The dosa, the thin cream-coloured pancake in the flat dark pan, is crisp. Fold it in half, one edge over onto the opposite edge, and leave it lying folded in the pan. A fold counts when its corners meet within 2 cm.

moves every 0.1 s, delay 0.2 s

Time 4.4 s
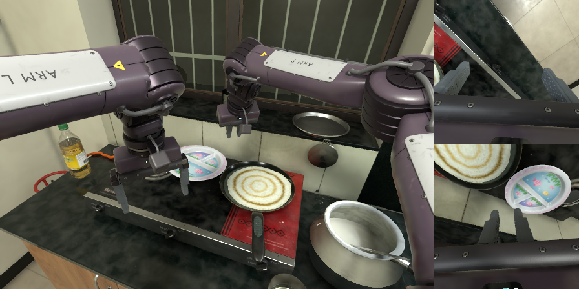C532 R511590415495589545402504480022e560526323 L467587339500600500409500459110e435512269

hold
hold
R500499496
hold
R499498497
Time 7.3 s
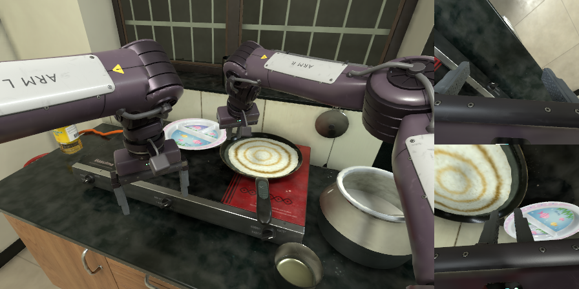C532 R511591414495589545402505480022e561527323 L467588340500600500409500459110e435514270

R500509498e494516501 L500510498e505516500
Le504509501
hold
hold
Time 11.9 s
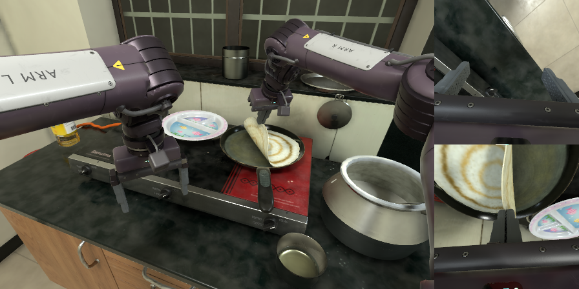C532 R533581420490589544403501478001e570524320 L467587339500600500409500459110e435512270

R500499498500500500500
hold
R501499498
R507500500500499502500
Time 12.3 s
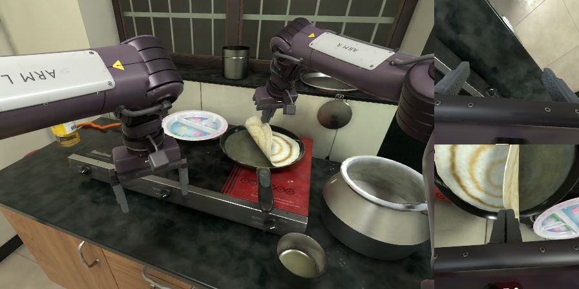C532 R537581421490589544403500478001e570524320 L467587339500600500409500459110e435512270

R514501502499498504500
R523503503499497506500
R528505504499496507500
R533508505498496508500
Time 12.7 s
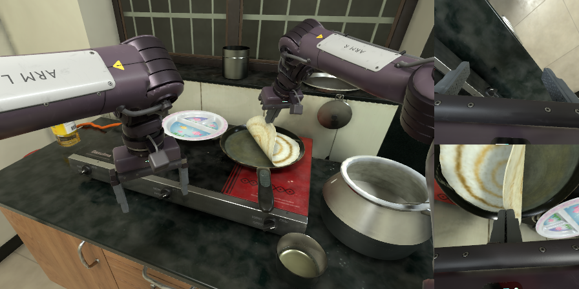C532 R541581422486589543403496475001e572525320 L467587339500600500409500459110e435512270

R534511506498496509500
R533514506498496509500
R531516506499495509500e491518510
R526516504499495508500e494517508
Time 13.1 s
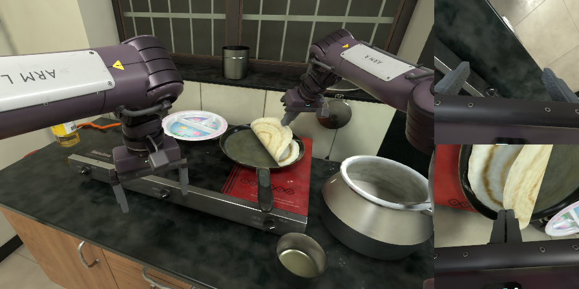C532 R556586425472588539406483470001e575530320 L467587340500600500409500459110e435512270

R522516502499497507500e496520508
R514513500499498505500e499516505
R508511498500498504500e504511501
R503506497500499502500e503507501
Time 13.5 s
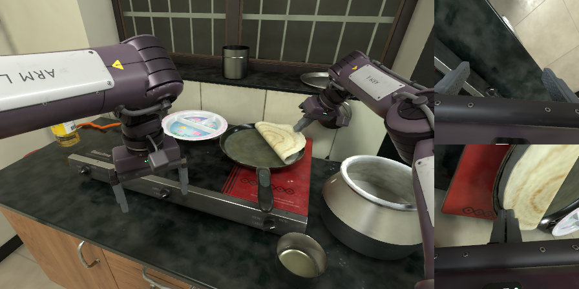C532 R566593428460585535410472465001e574536323 L467587339500600500409500459110e435512270

hold
hold
hold
hold
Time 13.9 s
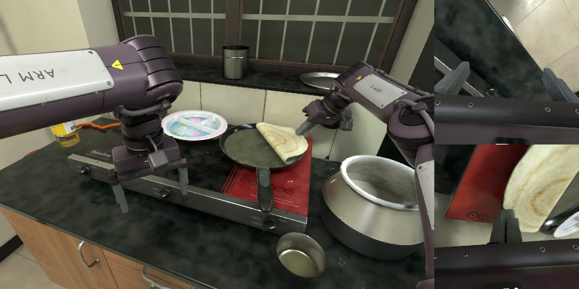C532 R568596428457584533412469464001e576538323 L467587339500600500409500459110e435512270

hold
R499498496
hold
hold
hold
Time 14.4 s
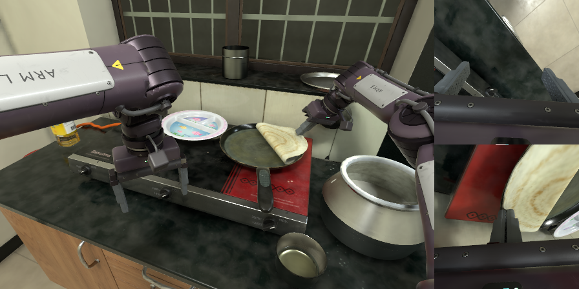C532 R568596428457584534412469464001e576538323 L467587339500600500409500459110e435512270

R499499497500500500515
hold
hold
hold
R500497496
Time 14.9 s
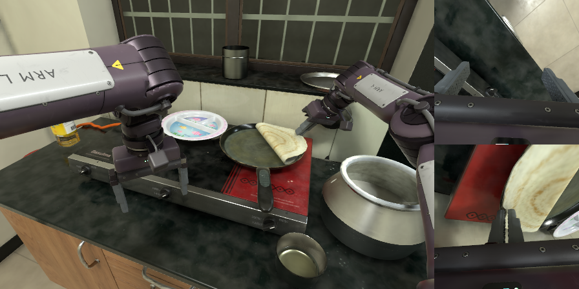C532 R568596428457584533412469464011e576538323 L467587339500600500409500459110e435512270

R502491495
R504483493500500500505e504491496
R503474490501500499500e504485493
R500469486501501498535
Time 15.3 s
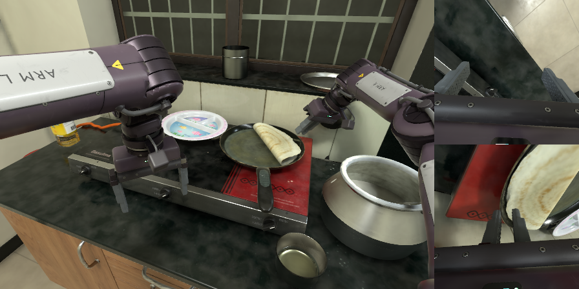C532 R569594427457584533412469464021e576537322 L467587339500600500409500459110e435512270

R494467481502504493500
R491470475503507487540
R489475467503508485540
R490481463503507485540
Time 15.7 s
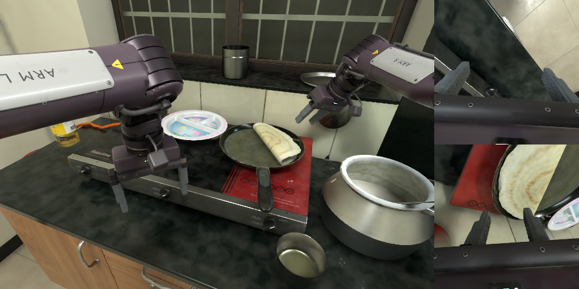C532 R569583422462585536410474466049e581526316 L467587339500600500409500459110e435512270

R491487465502506488532
R492492469501504491500
R492495475501502495500
R493496480
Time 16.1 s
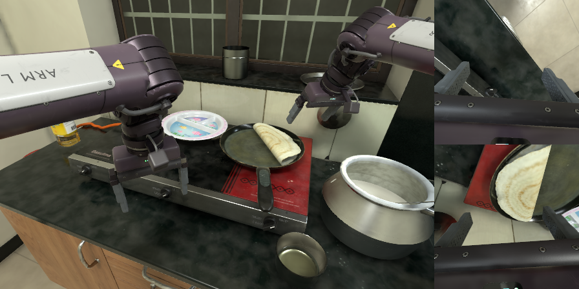C531 R564573407486589544403497476110e590515303 L467586340500600500409500459110e435512270

R496498488
R498499495499500500500
hold
hold
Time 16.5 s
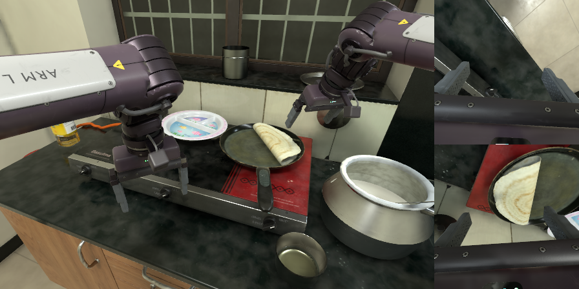C532 R562572400489589545403500477110e594514297 L467587340500600500409500459110e435512270

hold
hold
R500498498
R500498499
hold
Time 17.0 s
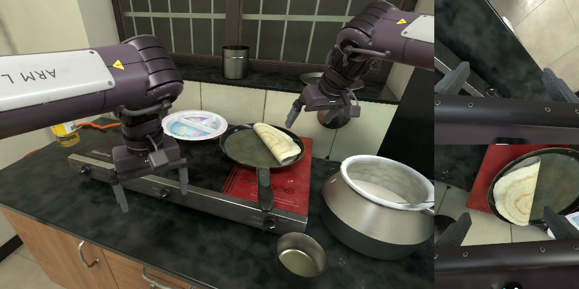C532 R562573400489589544403500477110e593514298 L467587340500600500409500459110e435512270

hold
hold
hold
hold
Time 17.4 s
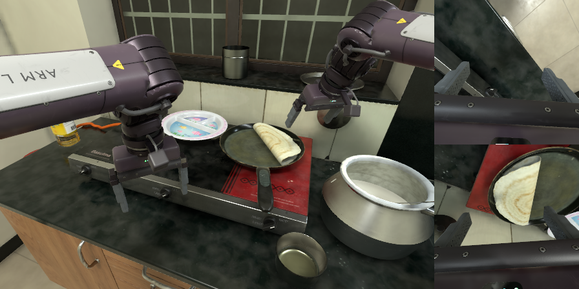C532 R562572401489589544403500477110e593514298 L467587340500600500409500459110e435512270

hold
hold
hold
hold
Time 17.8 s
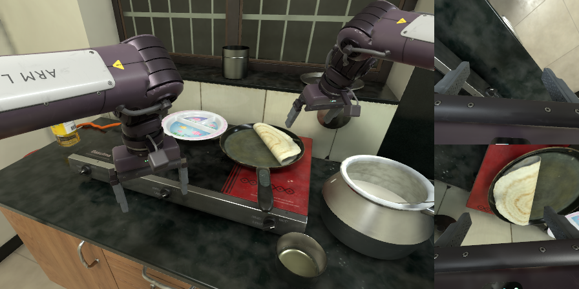C532 R562572401489589544403500477110e593514298 L467587340500600500409500459110e435512270

hold
hold
hold
hold
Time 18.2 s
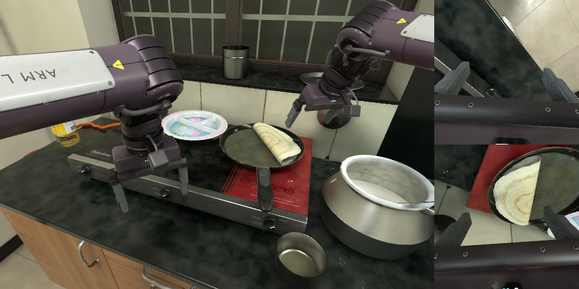C532 R562572401489589544403500477110e593514298 L467587340500600500409500459110e435512270

done
